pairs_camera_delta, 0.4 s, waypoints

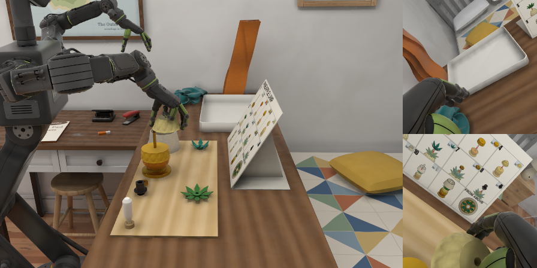R -109 -32 1263, -6 92 38, 100 7 -1, 85, tips 15 -5 125, 24 95 126, 6 95 125, -10 42 56, -22 42 51. L -298 -386 1772, 1 93 38, -99 5 -10, 96, tips 15 12 123, 21 -106 124, 4 -106 125, -13 -107 122, -28 -104 102. Base. Camera 650, -1 -93 -38

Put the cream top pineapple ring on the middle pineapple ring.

R: position x=-48 y=-13 z=+43 rotation rx=-1.3 ry=-0.2 rz=+1.0 grip=-15 thumb thumb_x=+1 thumb_y=+23 thumb_z=+2 index index_x=-1 index_y=-11 index_z=+1 middle middle_x=+0 middle_y=-9 middle_z=+0 ring ring_x=+0 ring_y=+0 ring_z=+0 little little_x=+0 little_y=+0 little_z=+0 | L: position x=+0 y=+0 z=+0 rotation rx=+0.0 ry=+0.0 rz=+0.1 | base forward=+0 left=+0 turn_left=+0.0
